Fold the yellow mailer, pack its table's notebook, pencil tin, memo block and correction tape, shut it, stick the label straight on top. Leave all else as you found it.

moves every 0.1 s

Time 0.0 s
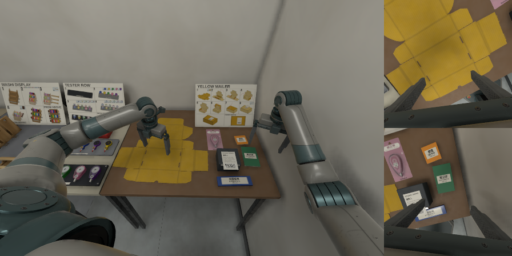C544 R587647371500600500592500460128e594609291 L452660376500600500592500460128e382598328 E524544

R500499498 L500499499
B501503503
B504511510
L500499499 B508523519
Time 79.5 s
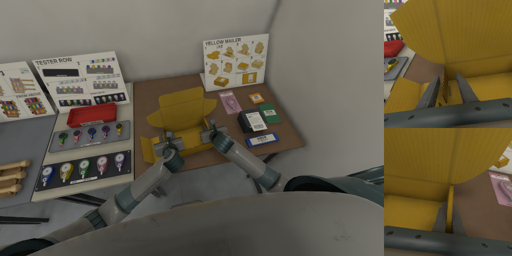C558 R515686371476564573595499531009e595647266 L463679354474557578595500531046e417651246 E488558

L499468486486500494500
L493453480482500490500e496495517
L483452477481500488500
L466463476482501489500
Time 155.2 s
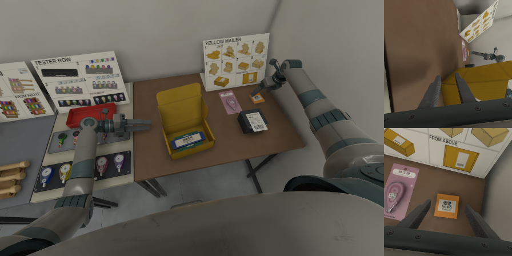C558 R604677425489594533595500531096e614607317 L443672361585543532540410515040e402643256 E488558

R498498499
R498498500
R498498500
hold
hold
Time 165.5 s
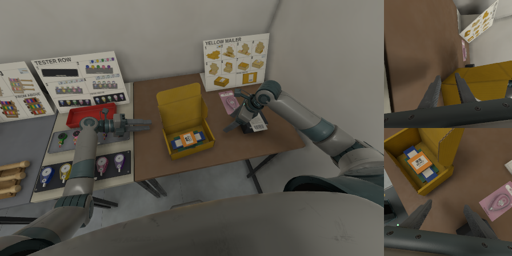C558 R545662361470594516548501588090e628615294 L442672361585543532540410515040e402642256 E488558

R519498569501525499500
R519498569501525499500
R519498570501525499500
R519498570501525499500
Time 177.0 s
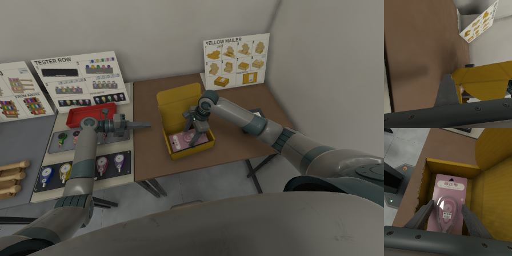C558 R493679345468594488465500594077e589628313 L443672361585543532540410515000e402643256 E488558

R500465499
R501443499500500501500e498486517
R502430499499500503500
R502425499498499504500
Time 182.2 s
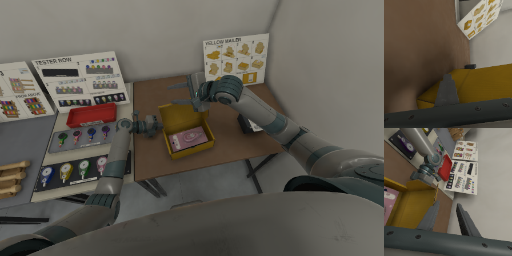C558 R477619364427554542477423560047e596625313 L477680365584542532540409516000e422648258 E488558

R504523486476500491500
R504526486475499490500
R503527489474498489500
R502522493475499490500
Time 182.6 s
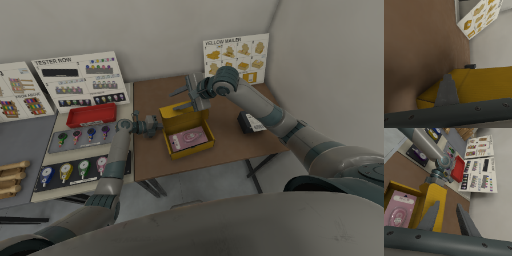C558 R478626360433569526472443577047e593621319 L477679365584542533540409515000e422648258 E488558

R502519493475499490500
R504518489476499490500
R507519480480499492500e489498507
R510521471486500493500
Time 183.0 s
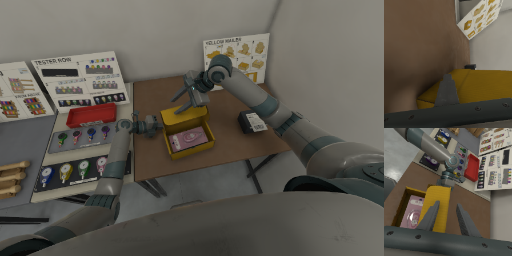C558 R479631357440579507466467588047e589617324 L478679365584542533540409515000e422648258 E488558

R513525465493500496500
R514527462499500499500
R514529463507500502500
R514531464513500504500
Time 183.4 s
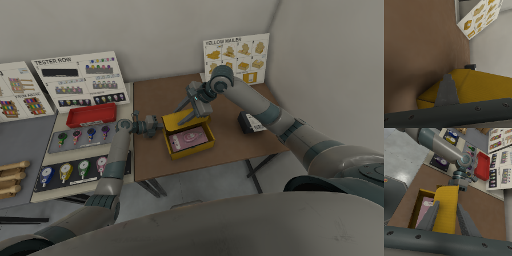C558 R483639347441581503466472590047e594622317 L478679365584542533539409515000e422648258 E488558

R513532466517500506500
R512534468519500506500
R510538471518500506500
R508539475517500506500
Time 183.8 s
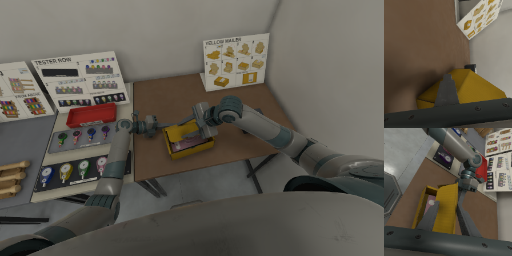C558 R486647338437576516468456584048e605629300 L477679365584542533539409515000e422648258 E488558

R506533481513500505500
R504526487510500503500
R503519491507500502500
R502515493505500501500
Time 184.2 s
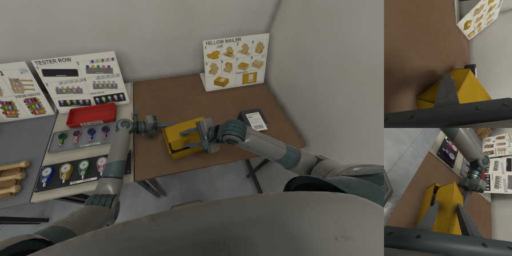C558 R488658332433569527471442576048e611632287 L477679365584542533540409515000e422648258 E488558

R501511495504500501500
Re501503490
hold
hold
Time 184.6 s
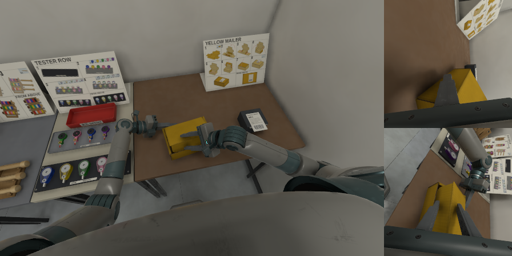C558 R489661331432567529471440574048e612633283 L477679365584542533540409515000e422648258 E488558

hold
hold
R500501498492501497503
R499502496485501495500
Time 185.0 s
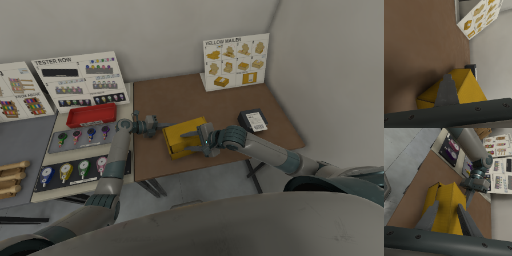C558 R489661331433569527471442576052e612633283 L477679365584542533540409515000e422648258 E488558

R499503495479501492500
R500505494476500491500 L496498500
R501507493476500491500 L480494504
R501509493475500491500 L461489507
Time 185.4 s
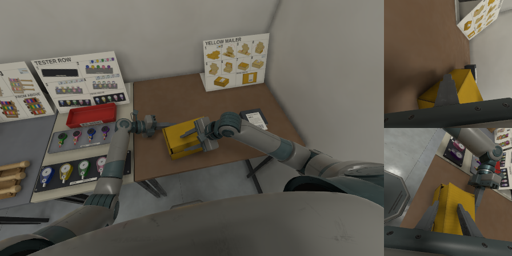C558 R489663329440579509468465588051e607632293 L475679366584542533540409516000e421648258 E488558

R501512494475500491500e477497529 L445484501
R500513495475500490500 L438481492
R500513497476500490500 L435478483e464494490
R500512498477499491500 L435477478
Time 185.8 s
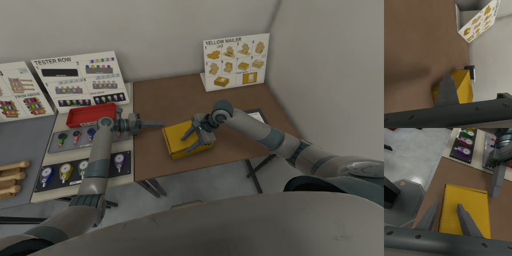C558 R490667328448584488466493594051e601631301 L456673363584543533540410516000e411645257 E488558

R500508499482499493500 L439473474500501500500
R500503499489500496500 L443469470
R500487499496500499500 L449464465
R500471499503500501500 L453461461
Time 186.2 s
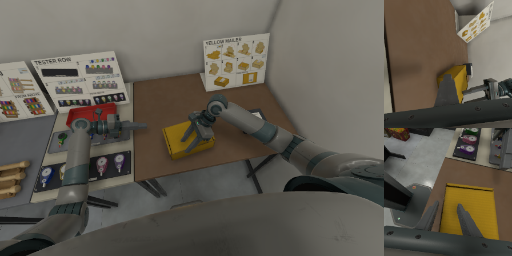C558 R490667328452584477465506594051e596630306 L439664354584543533540410516000e400643250 E488558

R500457499509500503500 L456459459
R501453498514500505500 L460460460
R501465498512500504500 L471470470
R501479498508500503500
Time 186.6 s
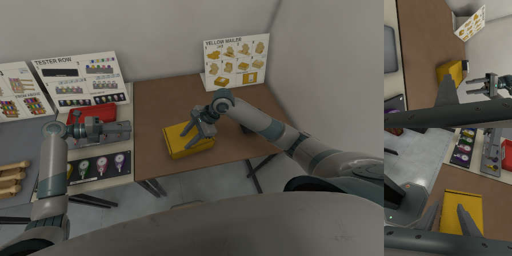C558 R490654328448585487465493593051e599627309 L427653343584543533540410515000e390641241 E488558

hold
L499497498500501499500
hold
R500499499
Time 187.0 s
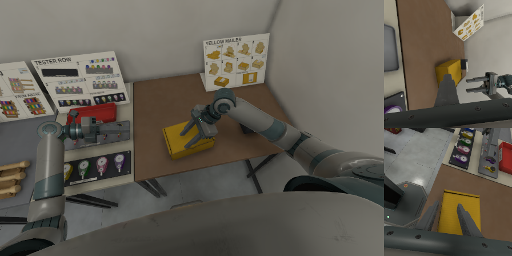C558 R490653328448584488465491593051e599626308 L426652342585542532540409515000e389640240 E488558

hold
hold
R500498500500500502500e498504496
R500497501500499503500e499506493
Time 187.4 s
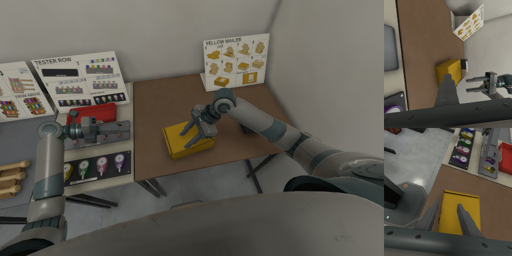C558 R490653328447584488465491593051e599627308 L426652342585542532539409515000e389640240 E488558

R500496502501499506500e500509487
R501495503502498507500e502511483
R502495505502499510500e503513478 L501499499
R504494508503499511500e504515473
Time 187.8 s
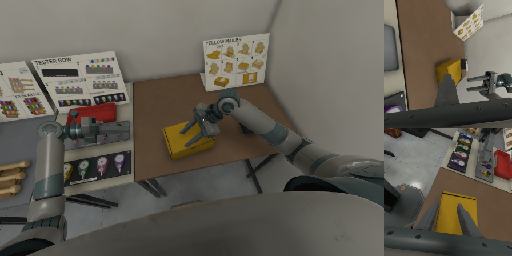C558 R490652329442581488464488593051e600630303 L426652342585542532539409515000e389640240 E488558

R507494511504499513500e505517468
R511494513506499514500e505518463
R516495516507500515500e506518458
R522495518509502515500e507518454
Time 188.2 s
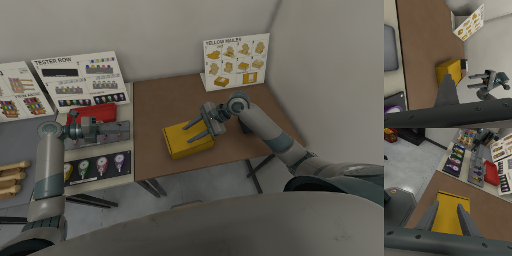C558 R492650333431572491466478591051e602635293 L426652342585542532539409515000e389640240 E488558

R530497521510504515500e509516449
R538499522512505514500e510515446
R547502523514507512500e510513442
R556505522516508510500e510510439
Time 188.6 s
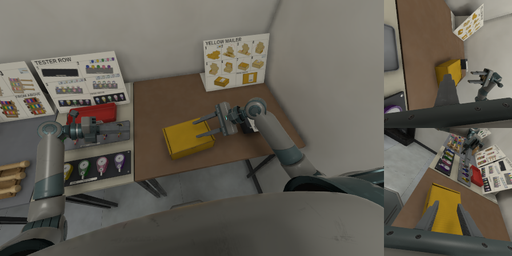C558 R504650341420559504476461589051e605640277 L426652342585542532539409515000e388640240 E488558

R564507521517510508500e511507437
R572509518518511505500e511504436
R579510515518512502500e512500436
R585511511519513499500e511497437
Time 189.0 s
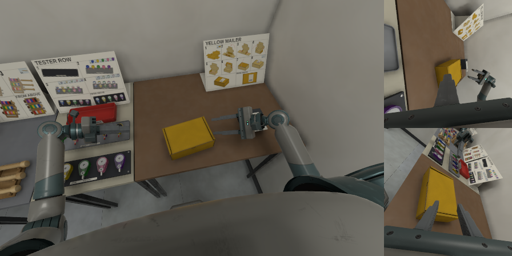C558 R526653348418552524488444582051e609641257 L426652343585542532539409515000e388640240 E488558

R589510506518513497500e511494439
R591510501518512494500e510491441
R591508497517512492500e510488444
R589506493516511490500e509486448
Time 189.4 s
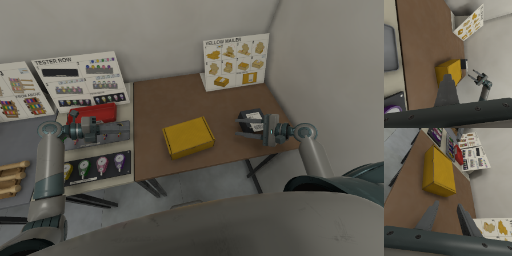C558 R554656349425549544495429571051e612639238 L426652343585542532539409515000e388640240 E488558

R584504490514511489500e508485452
R578502487513510488500e507485457
R570501486511508489500e506486462
R561499486509507489500
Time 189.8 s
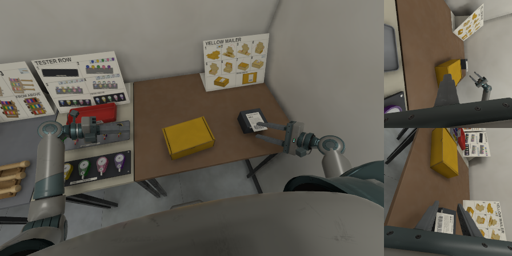C558 R579657345436551558492421561051e615634224 L426652343585542532539409515000e388640241 E488558

R550498488507505491500
R539497490505504492500
R527497492504503495500
R516498495
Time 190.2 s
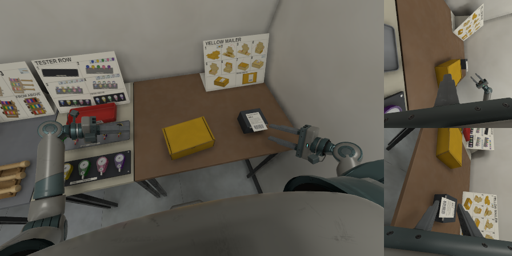C558 R591656343442552563489418557051e617631217 L426652343585542532540409515000e388640241 E488558

hold
hold
hold
hold
R498505506500500499488
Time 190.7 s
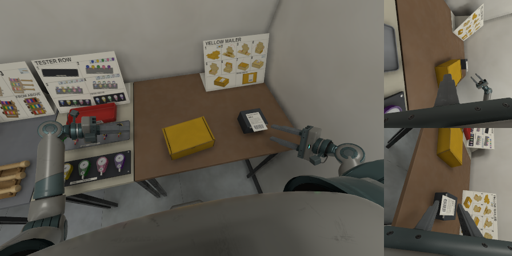C558 R592656342443552564488418556051e617630216 L426652343585542532540409515000e388640241 E488558

R497511514
R496517521
R495519524
R495520524
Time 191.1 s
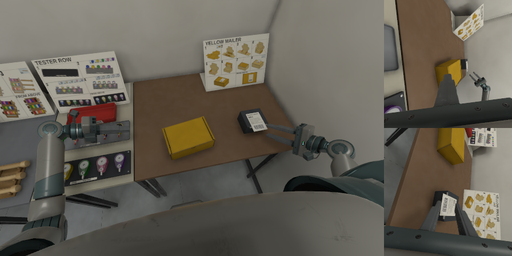C558 R591661349443552564488418556039e616633221 L426652343585542532540409515000e388640241 E488558

R495520524
R495520523500501500500
R496518523
R497513516
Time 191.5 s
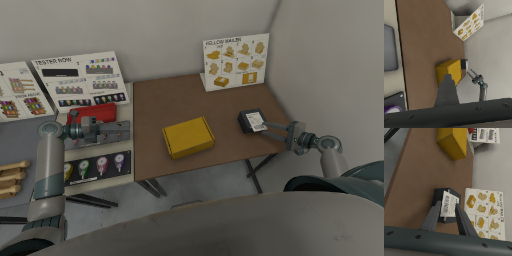C558 R589667356443552564488418556039e615636228 L426652343585542532540409515000e388640241 E488558

hold
R499502503
hold
hold
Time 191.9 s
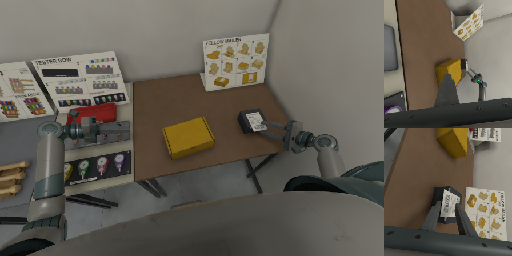C558 R589669358444552564488418556039e614637231 L426652343585542532540409515000e388640241 E488558

hold
R500499499500500500460
hold
R500499499
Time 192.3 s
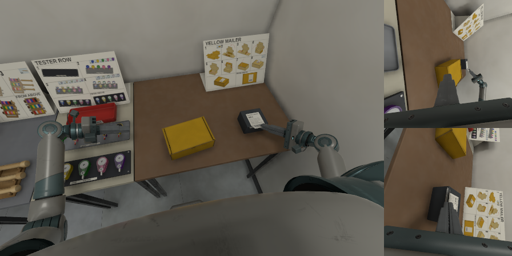C558 R589668359444552565488418555000e614637231 L426652343585542532540409515000e388640241 E488558

hold
hold
hold
hold
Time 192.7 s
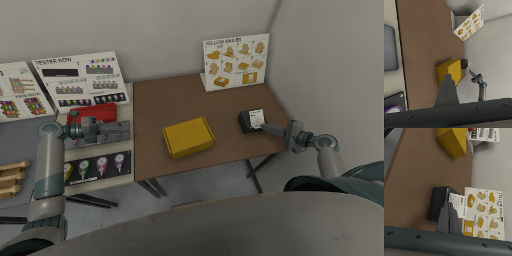C558 R589668358444551565489417555000e614637231 L426652343585542532540409515000e388640241 E488558

hold
R501502496
R502498492
R503490486
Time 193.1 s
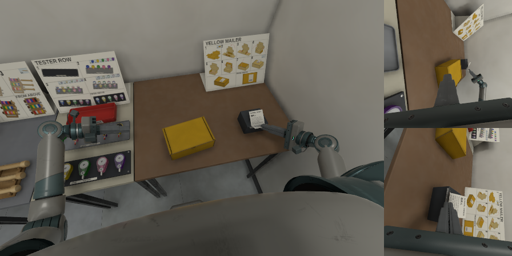C558 R589668358444551565489417555000e614637230 L426652343585542532539409515000e388640240 E488558

R504476478e507491483
R504462474e510487479
R499453471e511486477
R491450471500499500500
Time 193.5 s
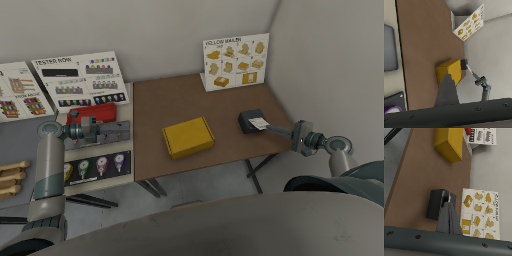C558 R590657350444552564488418556000e616633224 L426652343585542532540409515000e388640240 E488558

R471458479500498500500
R452468488500497500500
R436478495500496501500e487511507
R429484499500496501500e480517514
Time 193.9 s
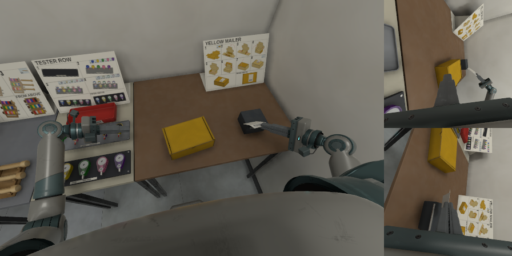C558 R576647346442553563487418556000e617632221 L426652343585542532540409515000e388640241 E488558

R426487500501496501500e474522518
R425490500501496500500e471524521
R425493500501496500500e466525523
R425497501500496500500e461526524
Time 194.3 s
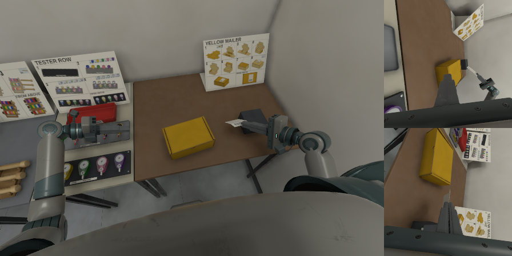C558 R556645346440552561485418555000e608639227 L426652343585542532540409515000e388640241 E488558

R425500501500496501500e456526524
R425502501500496501500e452525524
R425502501500496500500e449524523
R425502501500496500500e446521522
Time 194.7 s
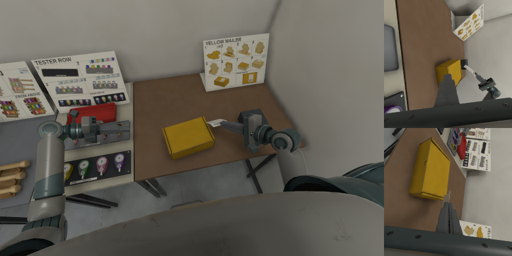C558 R529645347437552558482418555000e594647234 L426652343585542532540409515000e388640241 E488558

R426502501500496500500e443519521
R426502501e441516519
R426502501500497500500e440514518
R429502501500497500500e443510516
